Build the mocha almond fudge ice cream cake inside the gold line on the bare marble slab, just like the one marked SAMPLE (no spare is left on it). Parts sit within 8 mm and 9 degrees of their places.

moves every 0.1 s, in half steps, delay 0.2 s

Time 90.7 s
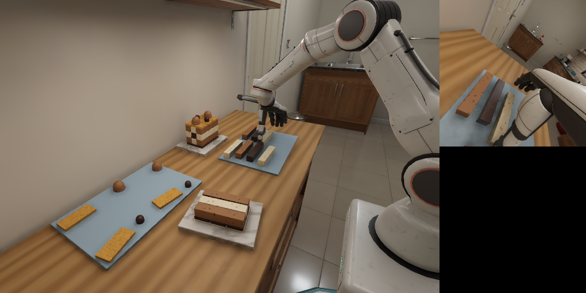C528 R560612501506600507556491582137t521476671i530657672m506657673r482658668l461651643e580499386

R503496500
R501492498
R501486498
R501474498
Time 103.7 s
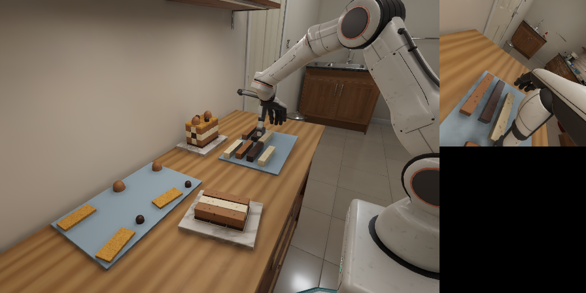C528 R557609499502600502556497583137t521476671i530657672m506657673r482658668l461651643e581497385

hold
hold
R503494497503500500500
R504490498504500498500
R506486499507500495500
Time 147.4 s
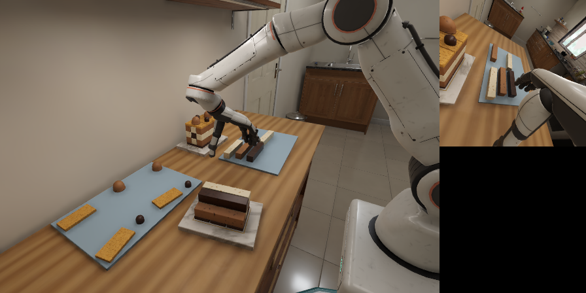C528 R510604445501600501578499563137t522477671i529657672m506657673r482658668l460654641e561494365

R511518587502466501500
R510516576503470503500
R508512553503478503500
R506506534504486501500
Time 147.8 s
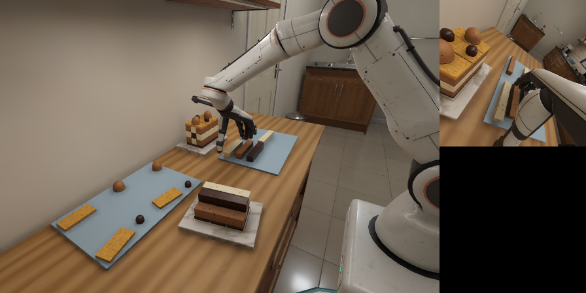C528 R512608464501600500558500582137t522477671i529657672m506657673r482658668l460654641e564496372

R503502515
hold
hold
R501498498500500500500
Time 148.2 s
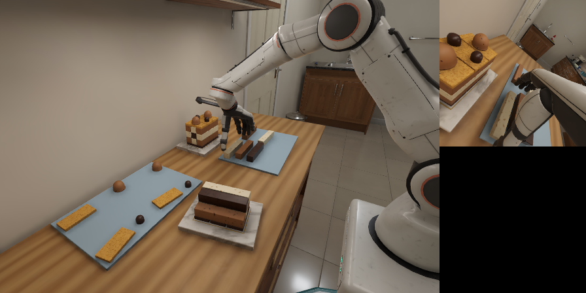C528 R513609471501600501550499587137t522477671i529657672m506657673r482658668l460654641e564497373

R501498498
hold
hold
hold
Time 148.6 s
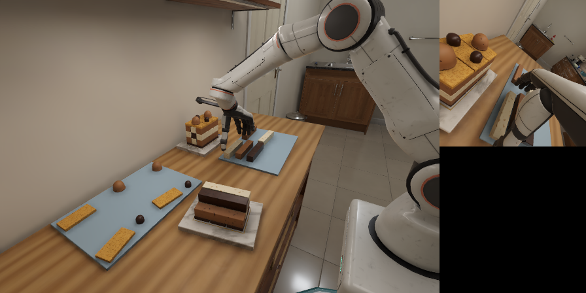C528 R513610471501600501550499587137t522477671i529657672m506657673r482658668l460654641e564497373

R500498497
hold
hold
R501498498
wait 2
R509496508
R522492518498500499500
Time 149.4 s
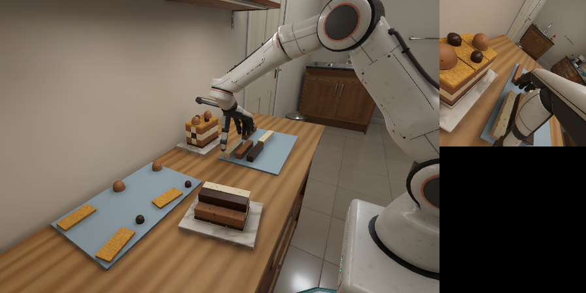C528 R513609471501600501550499587137t522477671i529657672m506657673r482658668l460654641e564497373

R539488535498502496500
R553484552499502494500
R564484564499502494500
R570484569498502493500
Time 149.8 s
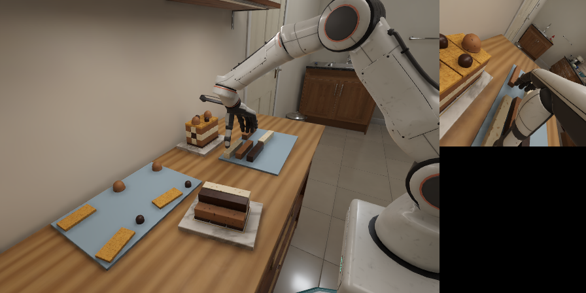C528 R521607478504600500551498586137t522477671i529657672m506657673r482658668l460654641e567498376

R572490570498502493500
R573496568498502493500
R573504568499502492500
R570510569499502492500
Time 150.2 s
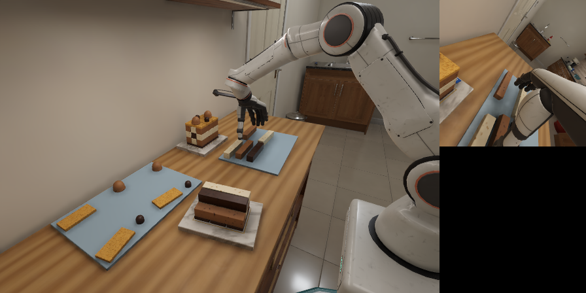C528 R537606494508600497552498586137t522477671i529657672m506657673r482658668l460654641e571502384

R564514564501502493500
R556514554501500493500
R542510537
R525506523503500497500
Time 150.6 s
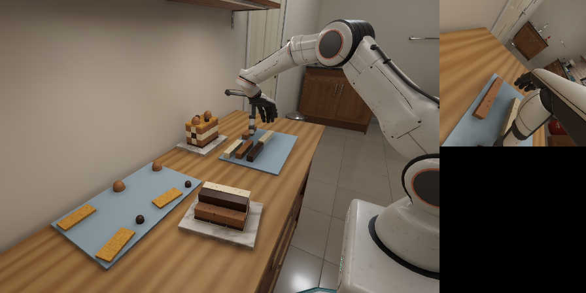C528 R552609508514599495552497585137t522477671i529657672m506657673r482658668l460654641e574509394

R511502509
hold
hold
hold
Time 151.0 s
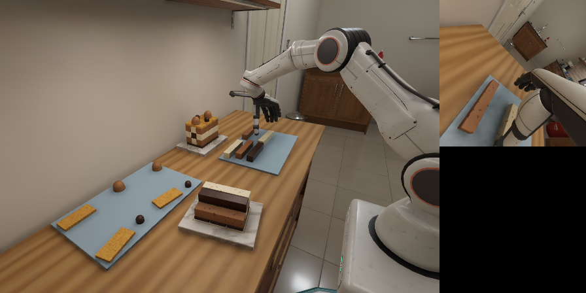C528 R555610511515599495552496585137t522477671i529657672m506657673r482658668l460654641e575511396

hold
hold
R500496497
hold
R500496497
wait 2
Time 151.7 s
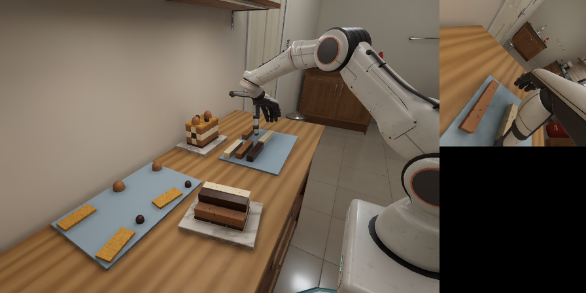C528 R555610511516599496552496585137t522477671i529657672m506657673r482658668l460654641e575511395

R501522498
R501544498500502500500
R503544497
R503526497
R509510492
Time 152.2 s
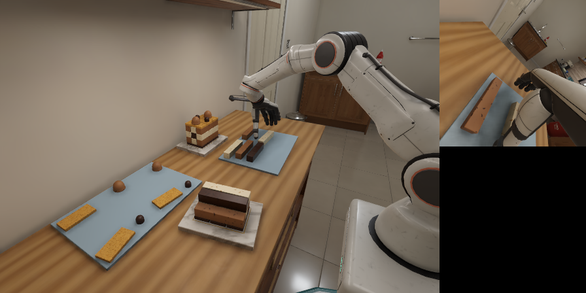C528 R555617511516599495553496585137t522477671i529657672m506657673r482658668l460654641e574514397

R516504487
R521498484
R527498480
R529496477
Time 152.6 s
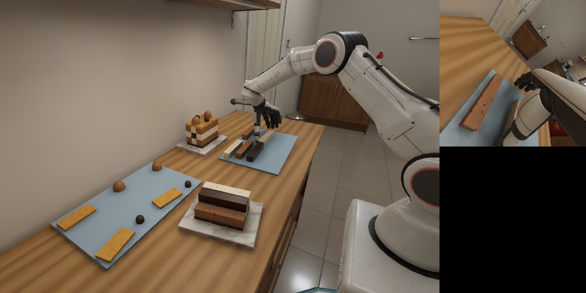C528 R558619509515599495553496585137t522477671i529657672m506657673r482658668l460654641e575512396

R527496480
R515488489
R503478497
R498464499500494503500
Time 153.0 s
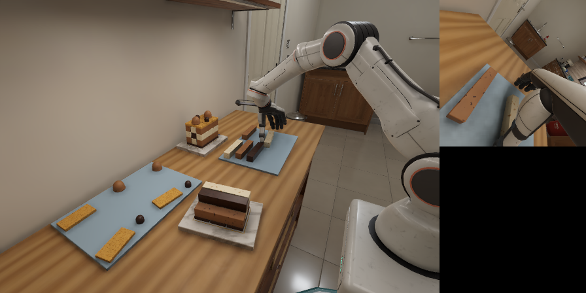C528 R563618506515599496553495585137t522477671i529657672m506657673r482658668l460654641e578508394

R501456493502486507500
R499460473503478513500
R491476451503472518500
R490490450503472518500
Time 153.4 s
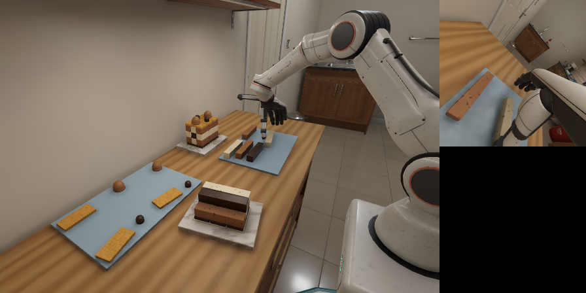C528 R562610504511599498544497590137t522477671i529657672m506657673r482658668l460654641e582500388

R492498462503476515500
R495500481501486508500
hold
hold
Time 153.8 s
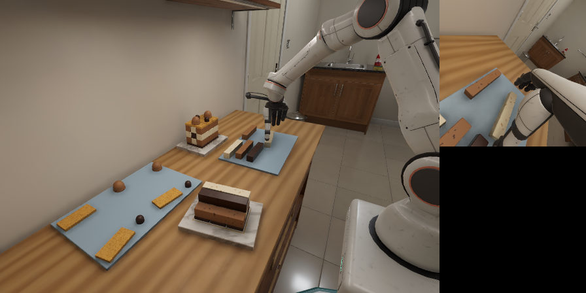C528 R560609497501600502528498596137t522477671i529657672m506657673r482658668l460654641e587491380

hold
hold
R503498497500502497500
R503498497498504493500
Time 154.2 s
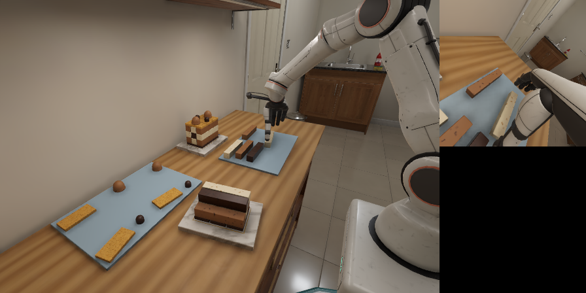C528 R560609497501600501528499596137t522477671i529657672m506657673r482658668l460654641e587491380

R501498496496506486500
R500498497494508482500
R500498497494506485500
R500498497496504489500
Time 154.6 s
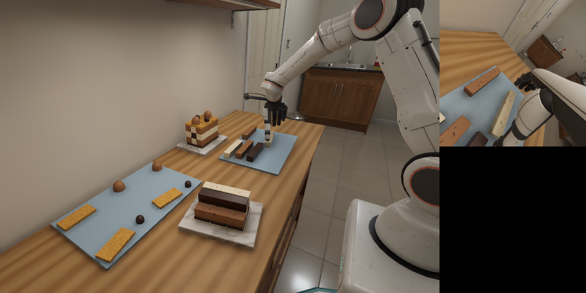C528 R560609496509600498532499595137t522477671i529657672m506657673r482658668l460654641e584494382

R500498497498502493500
hold
hold
hold
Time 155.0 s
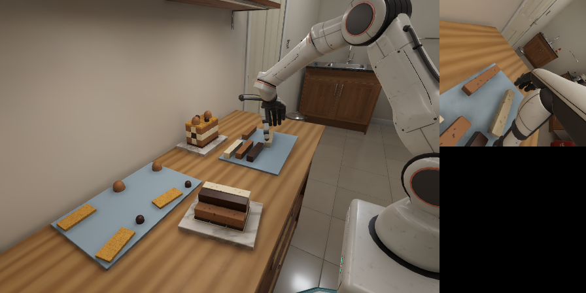C528 R560610496515599496534499594137t522477671i529657672m506657673r482658668l460654641e582495383

hold
hold
R504498498
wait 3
R501520496
R501540496503500500500
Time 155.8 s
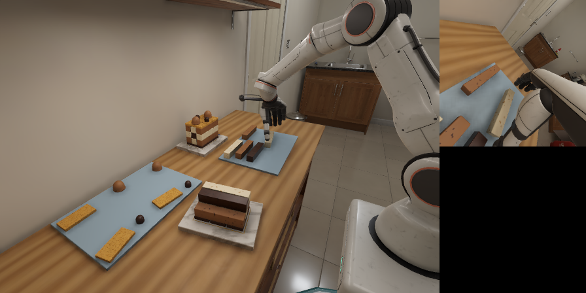C528 R561610496515599496534499594137t522477671i529657672m506657673r482658668l460654641e582495383

R502542501
R504524508
R505512507
R503502503
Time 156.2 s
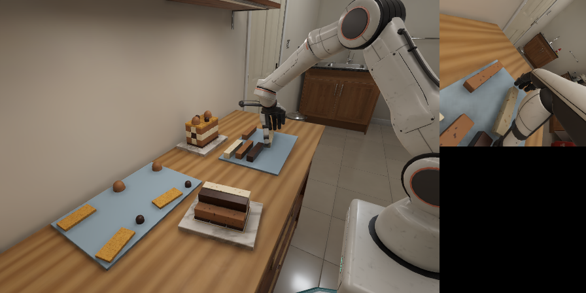C528 R561617497515599497534498594137t522477671i529657672m506657673r482658668l460654641e581498386

hold
hold
Rt500502501i500497502m500497502r500498502l500492505
Rt500504503i500495503m500495503r500495503l500491506
Ri500495503m500495503l500492505
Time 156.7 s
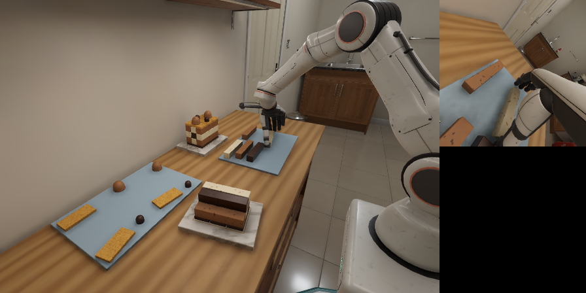C528 R561618498515599497534498594137t522477671i529657672m506657673r482658668l460654642e581499387

Rt500499499i501494503m500494503r500494503l500496502
Ri501494503m500495502r500495502
Ri500495502m500495501r500495501l500498501
Ri499500500m500495500r500495500l500502499
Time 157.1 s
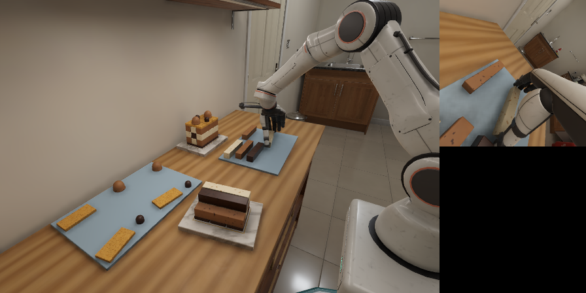C528 R561618497515599497534498594137t522479672i530651676m506651677r482652672l460643648e581499387

Rt500498499i500502499m500495500r500495500l500503499
Rm500495500r500494500l500502499
Rm500495500r500494500
Rt500499500m500495500r500494500l500496502
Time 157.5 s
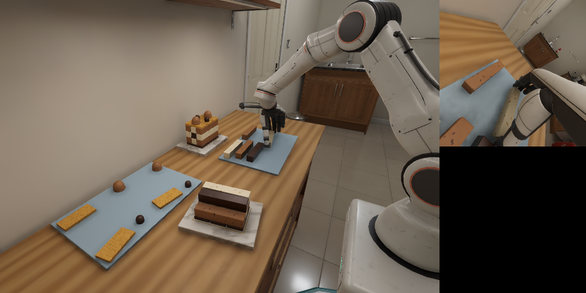C528 R561618498515599497534498594137t521476670i530650676m506644678r482645672l460645647e581499387

Rt500499500m500495500r500494500l500496502
Rt500502500i500499500m499500500r500501500l500498501
Rt500507502i500497501m499500500
Rt500508502i500496501
